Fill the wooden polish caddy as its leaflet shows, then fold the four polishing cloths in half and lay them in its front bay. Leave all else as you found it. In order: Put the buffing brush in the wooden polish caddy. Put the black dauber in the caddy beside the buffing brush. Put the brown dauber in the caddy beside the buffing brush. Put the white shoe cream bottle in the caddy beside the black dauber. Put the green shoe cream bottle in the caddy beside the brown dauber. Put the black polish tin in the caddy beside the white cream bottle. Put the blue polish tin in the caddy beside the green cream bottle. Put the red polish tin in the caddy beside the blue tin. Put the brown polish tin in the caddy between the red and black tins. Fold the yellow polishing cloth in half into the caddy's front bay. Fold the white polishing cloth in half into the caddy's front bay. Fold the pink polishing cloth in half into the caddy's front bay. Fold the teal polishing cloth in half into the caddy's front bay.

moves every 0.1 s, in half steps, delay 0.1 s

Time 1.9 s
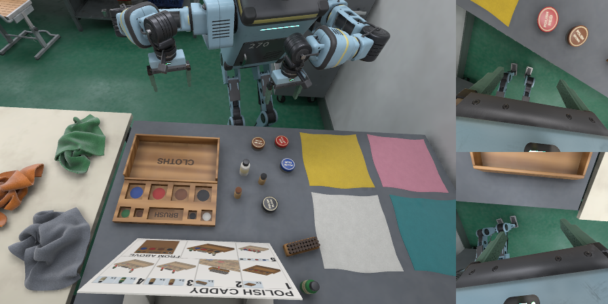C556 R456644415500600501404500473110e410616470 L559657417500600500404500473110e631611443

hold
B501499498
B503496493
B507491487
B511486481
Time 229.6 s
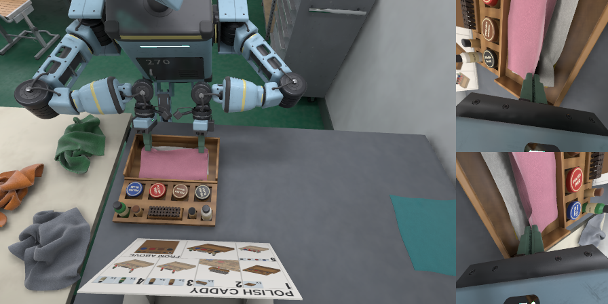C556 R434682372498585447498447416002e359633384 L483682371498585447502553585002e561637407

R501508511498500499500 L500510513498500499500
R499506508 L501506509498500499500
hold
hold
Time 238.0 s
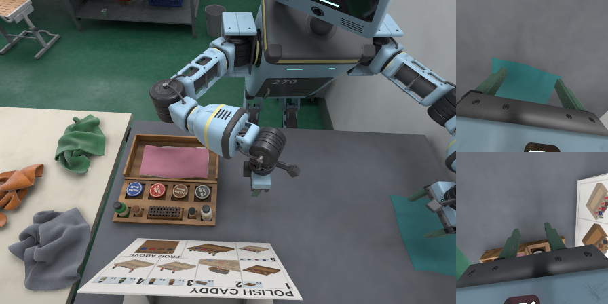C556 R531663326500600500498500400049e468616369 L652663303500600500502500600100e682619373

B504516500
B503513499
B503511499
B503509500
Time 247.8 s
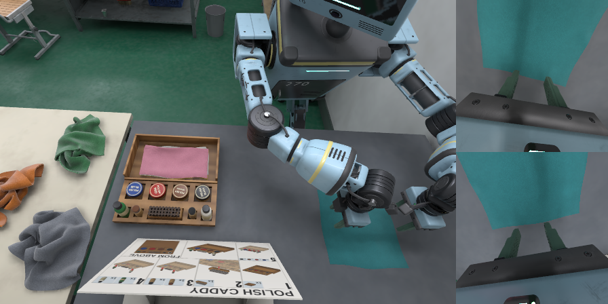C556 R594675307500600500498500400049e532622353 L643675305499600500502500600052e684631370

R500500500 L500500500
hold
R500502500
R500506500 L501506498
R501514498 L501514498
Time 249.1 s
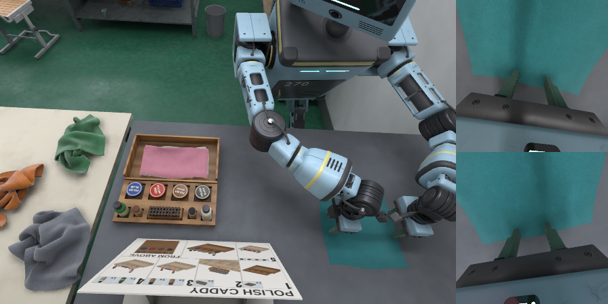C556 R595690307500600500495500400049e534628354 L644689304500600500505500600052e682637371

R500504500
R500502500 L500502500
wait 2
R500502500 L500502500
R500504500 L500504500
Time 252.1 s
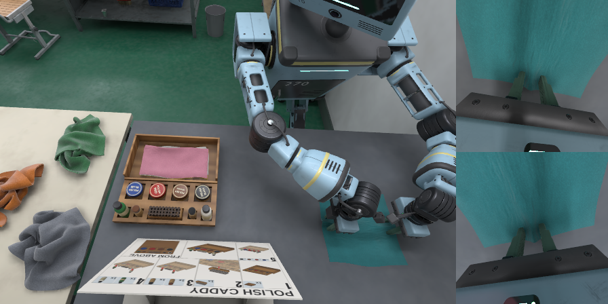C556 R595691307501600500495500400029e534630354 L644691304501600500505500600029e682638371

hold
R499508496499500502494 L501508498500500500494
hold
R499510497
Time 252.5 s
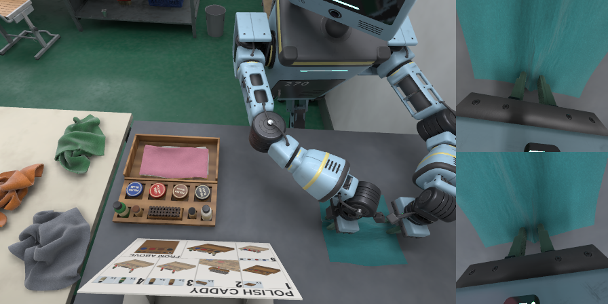C556 R595691307500600500495500400024e534629354 L644691304501600500505500600024e682638371

hold
R499508497498500499495 L501508498500500500495
hold
hold
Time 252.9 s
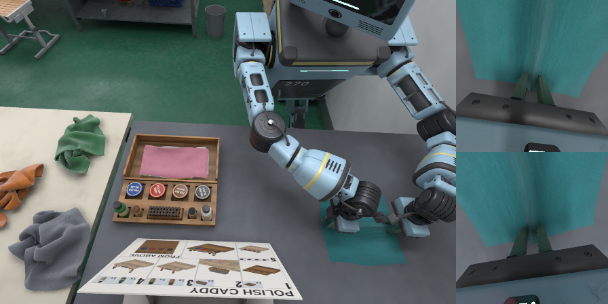C556 R595691307500600500495500400019e534629354 L644691304501600500505500600020e682638371

hold
R499510496500500500494 L500508500500500500493
hold
L501508498
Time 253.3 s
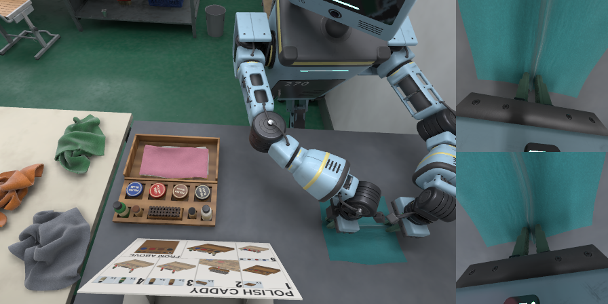C556 R595691307500600500495500400014e534630354 L644691304501600499505501600013e682638371

R499508496
R499508496500502500495 L501508498502500501496
hold
L500508500500500500500
R499510497
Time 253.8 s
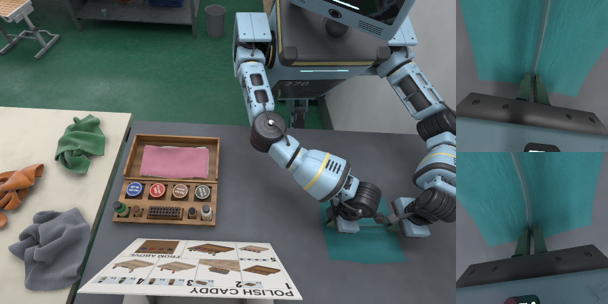C556 R595691307500600501494501400009e534630354 L644691304500600500505500600009e682638371

R499508497498500499497 L500508500500500500497
hold
R499508497500500500504 L501508498502500501505
hold
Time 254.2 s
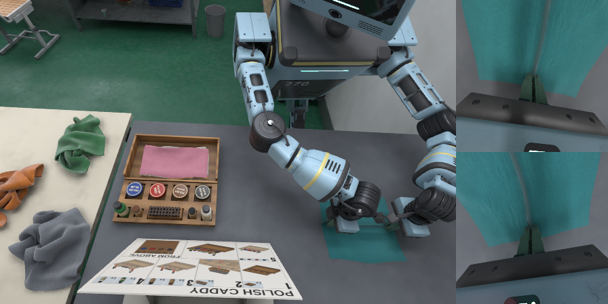C556 R595691307500600500494500400003e534630354 L644691304501600500505500600003e682638371

R499510497500500500495 L500508500500500500495
hold
R498508499
hold
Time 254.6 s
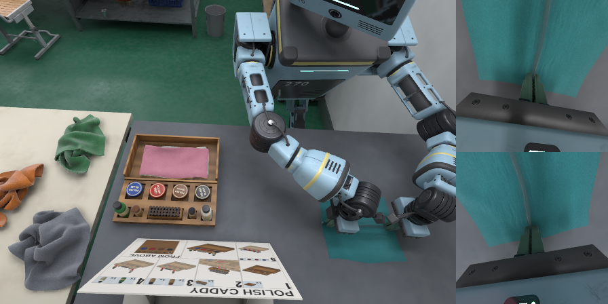C556 R595691307500600500494500400002e534630354 L644691304500600499505501600002e682638371

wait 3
R498510499
hold
hold
R498502499 L500502500
R498494499 L500492500
R498476499 L500474500
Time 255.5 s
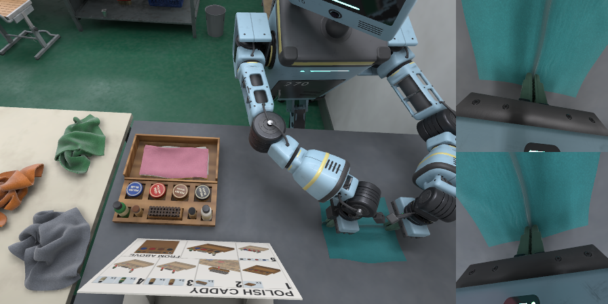C556 R595691307500600500494500400002e534629354 L644691304501600500505500600002e682638371

R500458500 L500458500
R500448500 L500450500
R500446500 L502448501
R500444500 L500444500
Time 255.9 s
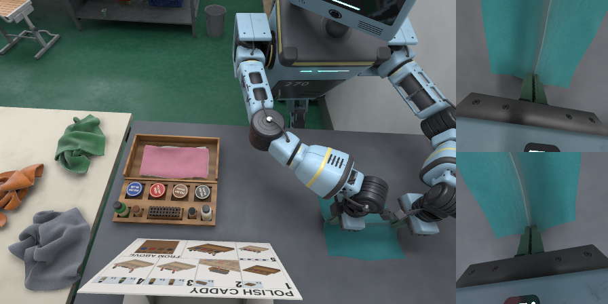C556 R595681307500600500494500400002e533624353 L644680304500600500505500600002e683633370

R500444500 L500444500502502501500
R500446500 L500444500
R500446500e503464499 L500446500
R500446500 L500446500
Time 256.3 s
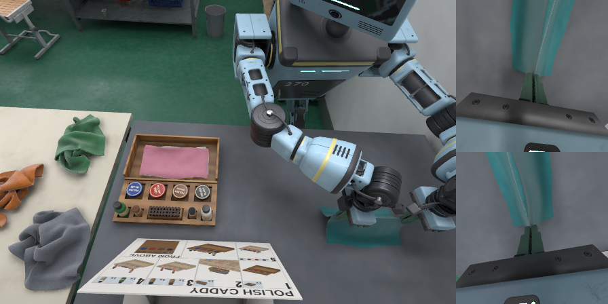C556 R595668307500600500494500400002e533618353 L644668304500600500506500600002e682627369

R498444499 L498444499
R495446503 L495446503e497464497
R488446504 L488448504e497458497
R472456508501498503500 L473456510500498500500e493460496
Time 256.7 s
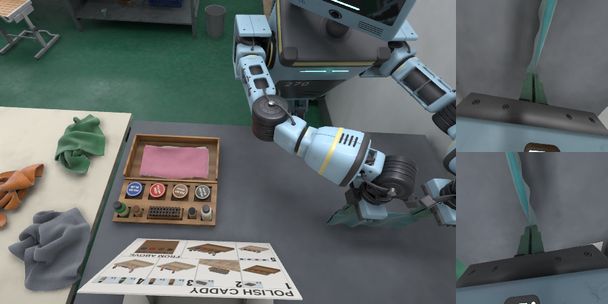C556 R594656307500600500495500400002e532611353 L643656304500600500506500600002e682620368

R456466513 L456466517e487466494
R446474516500496500500 L447472520502498501500e485468495
R444480517 L442480523502496501500e481478494
R446484518502496501500 L446482522500496500500e481482494
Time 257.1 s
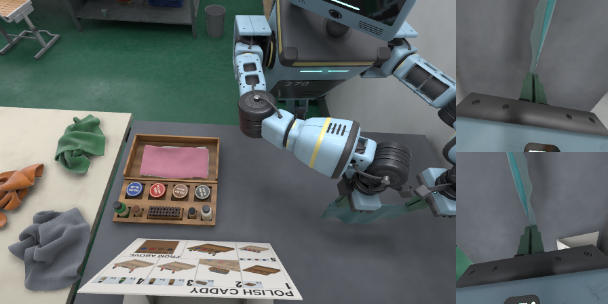C556 R583650310500600500497500400002e520609353 L632650308500600501503499600002e678613367

R453484514 L454484518e484476497
R467488510500498500500 L466490514499498502500e489480496
R478494508 L478494509
L491498503
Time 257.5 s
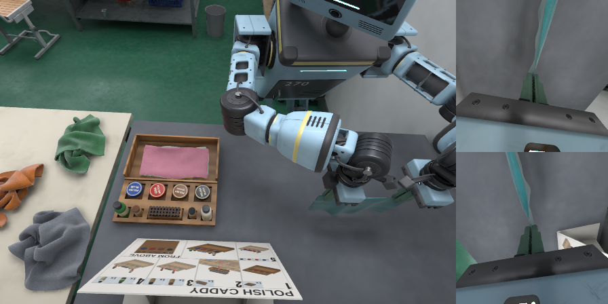C556 R575648313500600500498500400002e511608354 L624647312500600500502500600002e676610366

R498498499
hold
L500500500
hold
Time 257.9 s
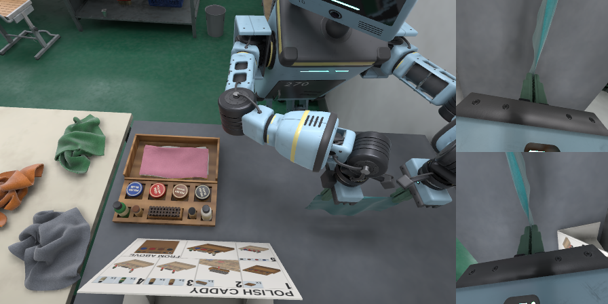C556 R575647313499600500498500400002e511608354 L624647311500600500502500600002e676610366

B500499500
B499497500
B498494500
B498492500
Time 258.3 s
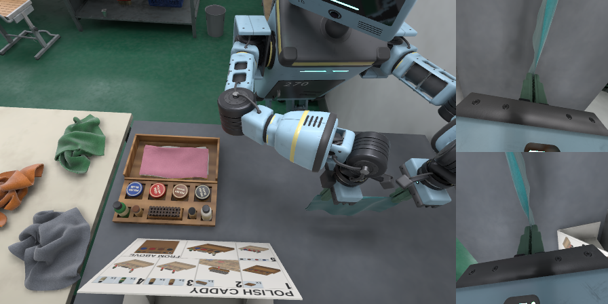C556 R574647313499600500498500400002e510608354 L623647312500600500502500600002e674610366

B498489500
B497487500
B496485500
B496483500
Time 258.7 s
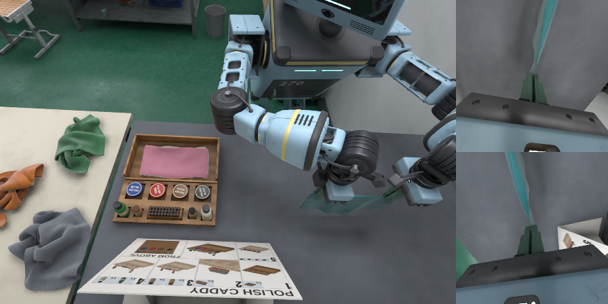C556 R568647314499600500498500400002e504608355 L617647313500600500502500600002e669610367

B495480500
B494478500
B494476500
B494474500
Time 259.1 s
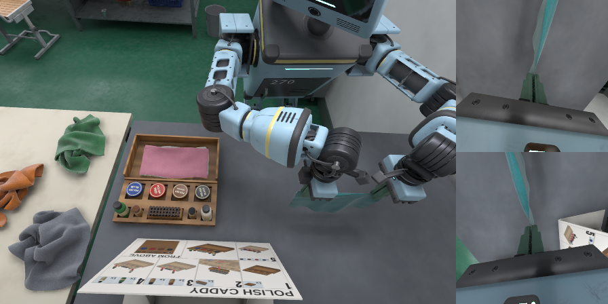C556 R558647316499600500498500400002e495608357 L607647314500600500502500600002e659610369

B493472500
B493470500
B492469500
B492467500
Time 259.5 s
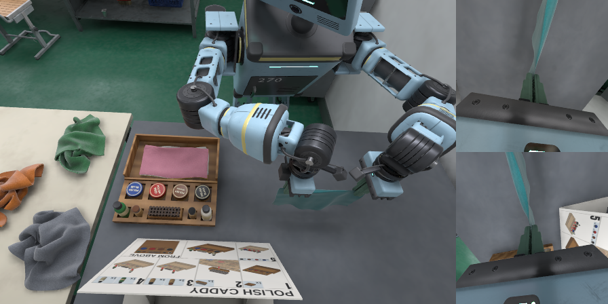C556 R545647318499600500498500400002e482608359 L594647317500600500502500600002e646610371

B492466500
B491465500
B491464500
B491463500
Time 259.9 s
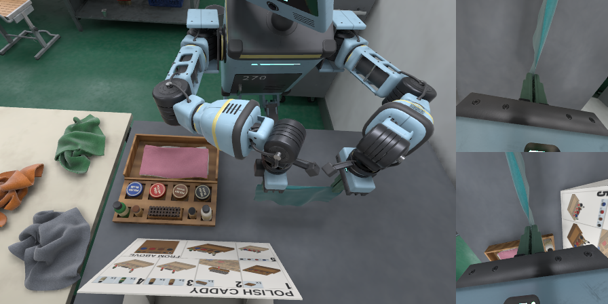C556 R530647321499600500498500400002e466608362 L579647319500600500502500600002e630610374

B491462500
B490461500
B490461500
B490461500
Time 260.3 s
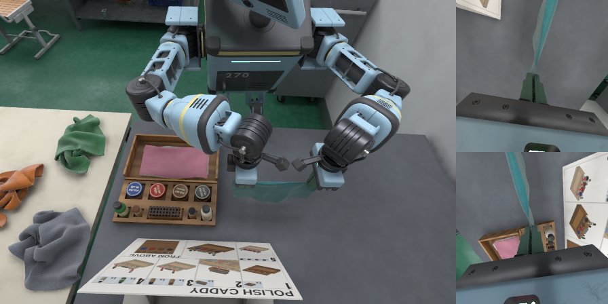C556 R512647324499600500498500400002e449608365 L561647322500600500502500600002e613610377

B490460501
B490460501
B490460500
B491460499
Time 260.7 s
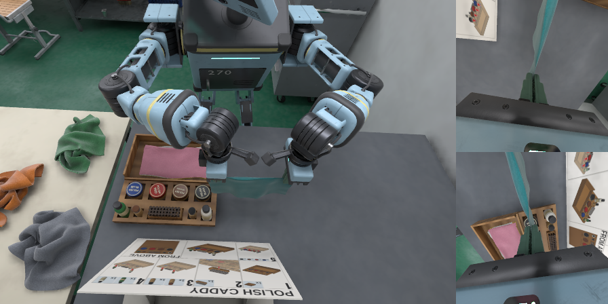C556 R495647327499600500499500400002e431608368 L544647326500600500502500600002e595610380

B491461500
B491462500
B491463500
B491464500
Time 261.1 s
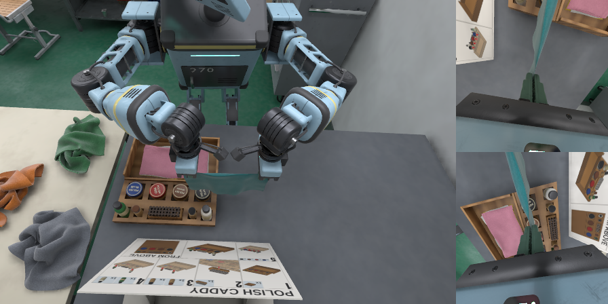C556 R477647329500600500498500400002e414608370 L526647328500600500502500600002e578610383

B491465500
B491466500
B492467500
B492468500
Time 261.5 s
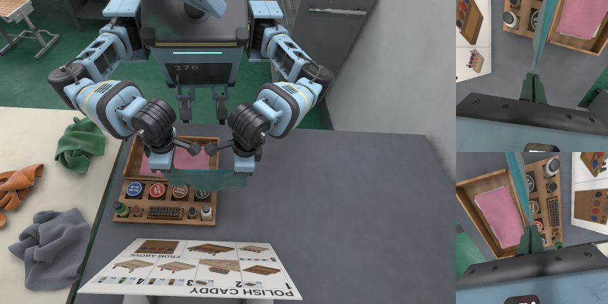C556 R462647332500600500498500400002e398608373 L511647331500600500502500600002e563610386

B493470500
B493473500
B494474500
B494476501
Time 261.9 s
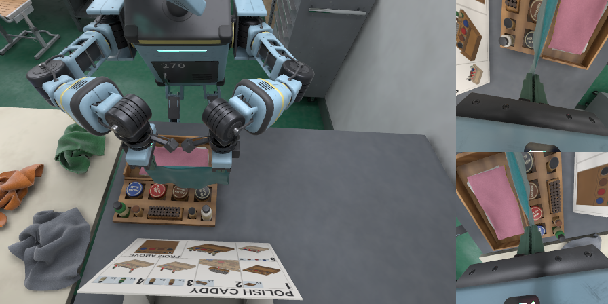C556 R449647334499600500498500400002e386608375 L498647333500600500502500600002e550610388

B494478501
B495480500
B496482499
B496484500
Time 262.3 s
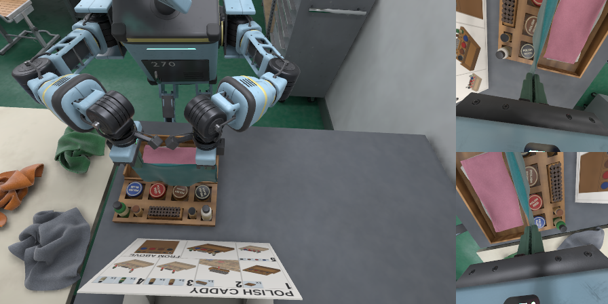C556 R440647336499600500498500400002e377608377 L489647335500600500502500600002e541610389

B497487500
B497490500
B498492500
B499494500
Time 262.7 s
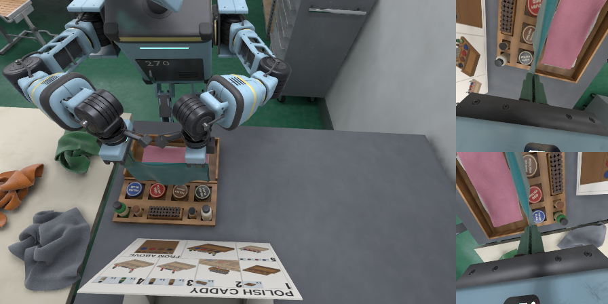C556 R435647337499600500499500400002e372608378 L484647336500600500502500600002e536610390

B499497500
hold
hold
hold
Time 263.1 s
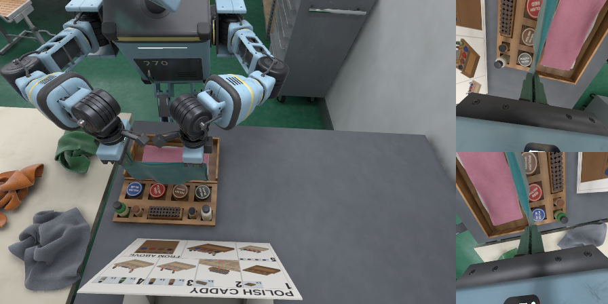C556 R435647337499600500499500400002e371608378 L484647336500600500502500600002e535610390

hold
hold
hold
hold
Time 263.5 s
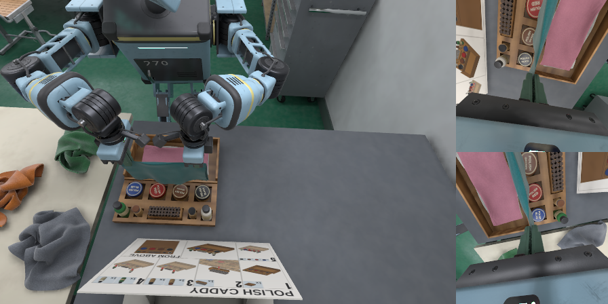C556 R435647337499600500499500400002e371608378 L484647336500600500502500600002e535610390

hold
R499504497 L499504497
R499508496 L499508496
R496514492 L498514493
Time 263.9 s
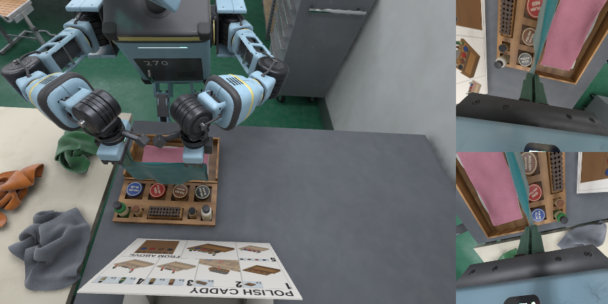C556 R435648337499600500498500400002e371609378 L484648335500600500502500600002e535610390

R495520490500502500500 L497520491
R495524490 L496526488498502499500
R494526492498502499500 L496528488
R496528501494500500500 L498528499494500500500
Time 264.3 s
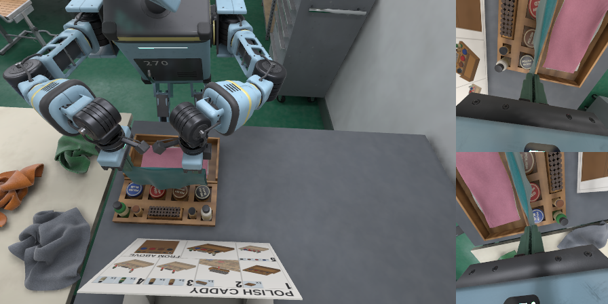C556 R434653334500600500497500400002e370611378 L483653333500600500503500600002e534613390

R498528512490500499500 L498528512489500501500
R499526521485500499500 L499526521487500500500
R500524525485500501500 L500524525485500501500
R499524527485500501500 L502524526485500501500
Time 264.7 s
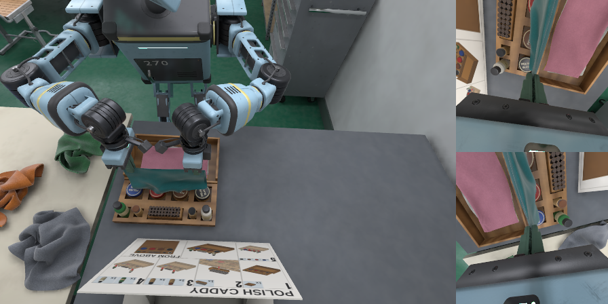C556 R433659338500599490497490401002e365615379 L482659337500600490503510599002e541617392

R501524528487500500500 L501522528485500499500
R501524528487500500500 L499522527487500500500
R501522528487500500500 L499522527487500500500
R501520528487500500500e484502505 L501522530487500500500e530506517
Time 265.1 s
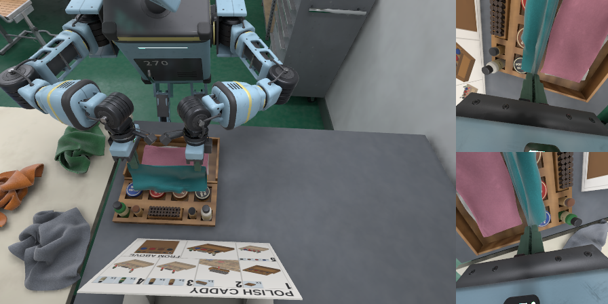C556 R433664344500598480497480402002e360617380 L482664343500598480503520598002e548620395

R501520530487500502500 L501522530487500502500
R501520530487500502500 L501518530487500502500
R501520530487500500500 L501520530487500500500
R501518530487500500500 L501518530487500500500
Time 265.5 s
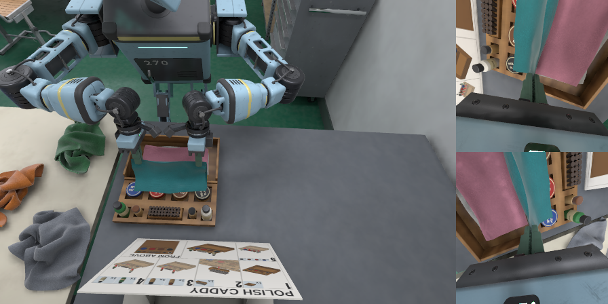C556 R434669351499595470497470405002e357618381 L483669350499595470503530595002e553622399

R500518532487500500500 L501518530487500500500
R501518530487500500500 L501518530487500500500
R501516528489500501500 L499516527487500500500
R499514527489500501500 L499514527489500501500
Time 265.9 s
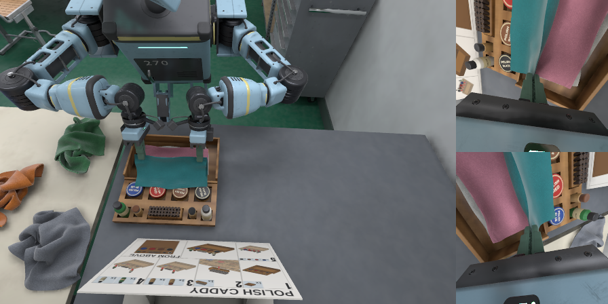C556 R434672357499592461497461408002e357621381 L483672356499592460503540592002e557625401

R501516530489500501500 L501514530489500501500
R501516530489500501500 L501514530489500501500
R501514530489498501500 L501514528490500499500
R501514528489498501500 L501514528490500499500
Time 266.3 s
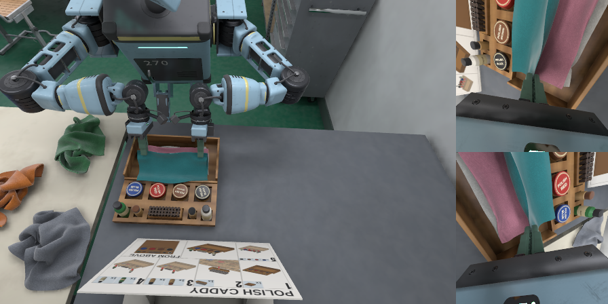C556 R434676364499588453497453412002e357623381 L483675363499588453503547588002e559628404

R501514528491500501500e508506496 L499514527491500501500
R500514525493500502500e509506497 L500514525493500502500
R501512522494500500500e511504497 L501514523494500500500
R499514521 L499514521
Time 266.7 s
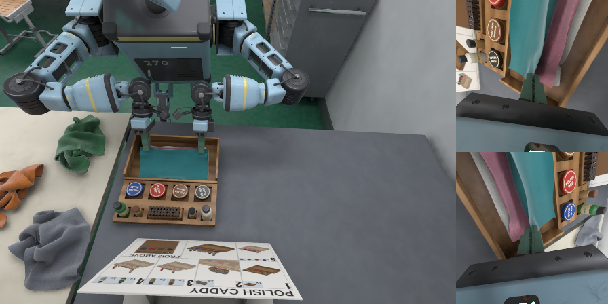C556 R434678369499585448498448415002e359625380 L483678368498585448502552585002e561631405

R499514521496500501500 L500514519496500499500e502502501
R500514519 L500514519e499506502
R501514517 L501512517497500501500e501508504
R502510513498500499500 L500510513497500501500
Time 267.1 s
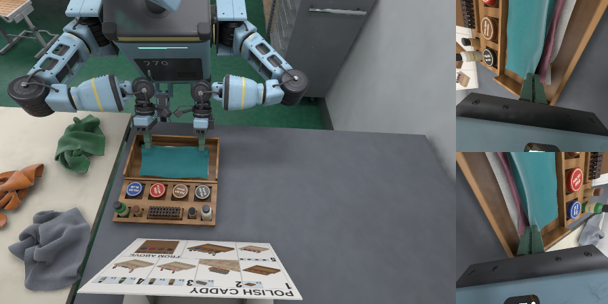C556 R434681374499584446498446416002e361627380 L483681372498584446502554584002e561632406

R501506509 L499506508498500499500
hold
hold
hold
R500500500500500500518 L500500500500500500518
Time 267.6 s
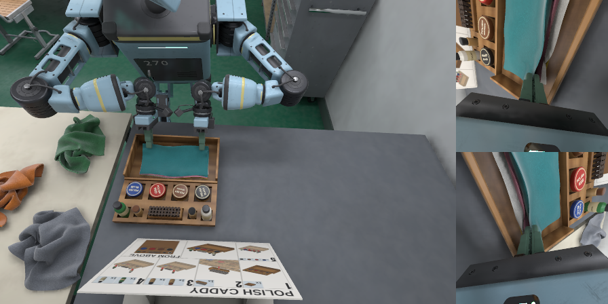C556 R434682375499584446498446416002e361627380 L483682373499584446502554584002e561633406

hold
hold
hold
hold
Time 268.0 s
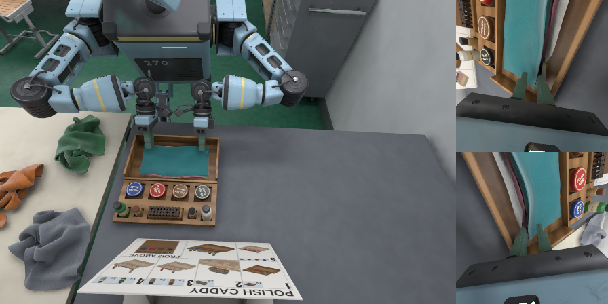C556 R434682375499584446498446416020e361628380 L483682373499584446502554584020e561633406

hold
R499496502 L501498503
R499492504 L501494504
R499486508 L501486509
R500480513 L500480513
R501476517 L501476515
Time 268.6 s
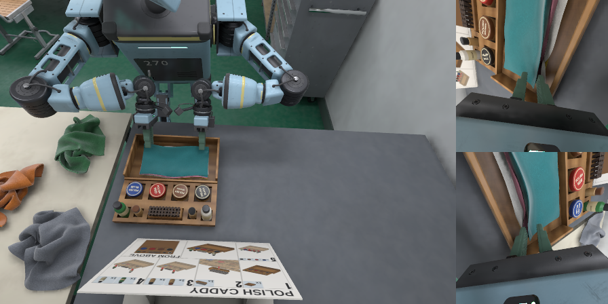C556 R434680376499584446498446416020e362626380 L483680375498584446502554584020e561632406

R502474518e513470494 L501474517
R499474515502500501500e510452495 L502472513502500501500
R496470507506500500505e496448501 L506470508506500500505
R487462494519500500500e470454509 L514464496520498498500
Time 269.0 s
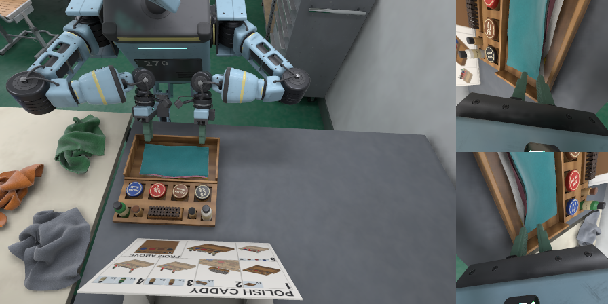C556 R434674379499584446498446416022e363618379 L483674378498585447502553584020e562628406

R479456482530500499503e446466516 L521456482530498499504
R474454477534500499500e445474519 L525454477534500501500
R478458478530498499500e456480517 L522458480532500500500
R484470484522498499500e475486513 L516470484523498499500
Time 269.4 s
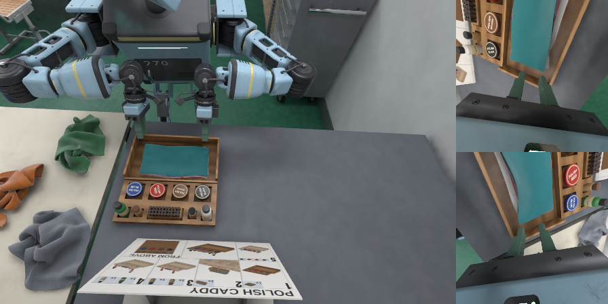C556 R429665376499594465498465406028e352611383 L488665374499594465502535594028e564620407

R491482490515500499500 L510482491513500500500
R496490494 L506492496504500499500
L503498499
hold
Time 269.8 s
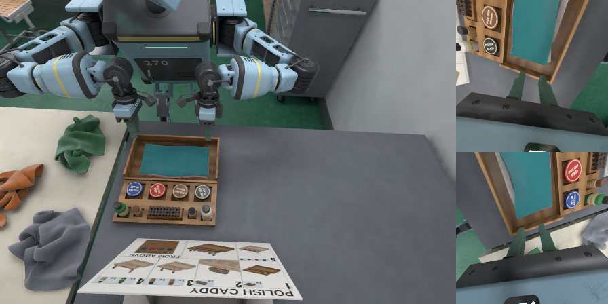C556 R427661374500597474498474403028e350610384 L490661373499597474502526597028e564619407

hold
L512500496502500501505
L526498492504500499516
L549498485506498500500
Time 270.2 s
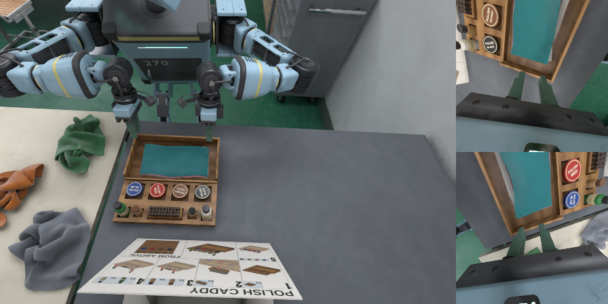C556 R427661374500597474498474403028e350610384 L493661372500597476502524597044e566619408

L571496477508496501513
L585496472510496501500
L591496469511496499513
L592496470511496499500
